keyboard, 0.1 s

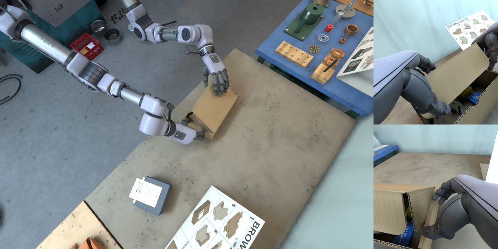R 4 714 258, 35 78 52, 77 7 -63, 60, tips 15 9 125, 24 84 125, 5 84 125, -11 40 66, -27 38 59. L 78 660 424, 2 86 -50, -50 44 74, 77, tips 15 -5 125, 25 -94 126, 5 -100 126, -16 -104 122, -38 -93 107. Base. Camera 802, -5 93 35, 100 5 0

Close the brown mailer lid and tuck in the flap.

R> x2 L> d1 s2 k1 l2 x3 index 0 1 0
